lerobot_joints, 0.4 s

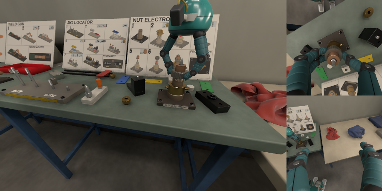R joints 11 88 65 142 -75 93 -45, 289 -308 374, 79 18 -59, 23 -97 2, 126, tips 0 -75 146, 12 74 147, -12 74 147. L joints 83 52 -62 101 -91 95 153, 458 138 96, 1 -1 -100, 5 100 -1, 36, tips 0 26 145, 12 -26 146, -12 -27 146. Torso joints 484. Base. Head 37 31. Camera 180 54 182, 68 52 -52, 61 -80 0
{"right_j1.pos": 10.9, "right_j2.pos": 88.3, "right_j3.pos": 65.0, "right_j4.pos": 142.4, "right_j5.pos": -74.9, "right_j6.pos": 93.4, "right_j7.pos": -44.8, "right_grip.pos": 100, "right_thumb_x.pos": 0.0, "right_thumb_y.pos": -74.9, "right_thumb_z.pos": 145.6, "right_index_x.pos": 11.5, "right_index_y.pos": 73.7, "right_index_z.pos": 146.7, "right_middle_x.pos": -11.5, "right_middle_y.pos": 73.7, "right_middle_z.pos": 146.7, "left_j1.pos": 83.1, "left_j2.pos": 51.8, "left_j3.pos": -62.5, "left_j4.pos": 101.1, "left_j5.pos": -91.5, "left_j6.pos": 94.9, "left_j7.pos": 153.0, "left_grip.pos": 28, "left_thumb_x.pos": 0.0, "left_thumb_y.pos": 26.3, "left_thumb_z.pos": 144.7, "left_index_x.pos": 11.5, "left_index_y.pos": -26.0, "left_index_z.pos": 146.2, "left_middle_x.pos": -11.5, "left_middle_y.pos": -26.6, "left_middle_z.pos": 146.4, "t1.pos": 483.7, "forward.pos": 0.0, "left.pos": 0.0, "turn_left.pos": 0.0, "pan.pos": 37.2, "tilt.pos": 31.5}

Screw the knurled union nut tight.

{"right_j1.pos": 10.9, "right_j2.pos": 88.3, "right_j3.pos": 64.9, "right_j4.pos": 142.4, "right_j5.pos": -74.9, "right_j6.pos": 93.4, "right_j7.pos": -44.8, "right_grip.pos": 100, "right_thumb_x.pos": 0.0, "right_thumb_y.pos": -74.9, "right_thumb_z.pos": 145.6, "right_index_x.pos": 11.5, "right_index_y.pos": 73.6, "right_index_z.pos": 146.8, "right_middle_x.pos": -11.5, "right_middle_y.pos": 73.6, "right_middle_z.pos": 146.8, "left_j1.pos": 83.4, "left_j2.pos": 51.6, "left_j3.pos": -62.8, "left_j4.pos": 100.8, "left_j5.pos": -91.5, "left_j6.pos": 95.0, "left_j7.pos": 111.6, "left_grip.pos": 16, "left_thumb_x.pos": 0.0, "left_thumb_y.pos": 7.6, "left_thumb_z.pos": 138.8, "left_index_x.pos": 11.5, "left_index_y.pos": -10.2, "left_index_z.pos": 142.4, "left_middle_x.pos": -11.5, "left_middle_y.pos": -11.4, "left_middle_z.pos": 141.9, "t1.pos": 483.7, "forward.pos": 0.0, "left.pos": 0.0, "turn_left.pos": 0.0, "pan.pos": 37.1, "tilt.pos": 31.4}
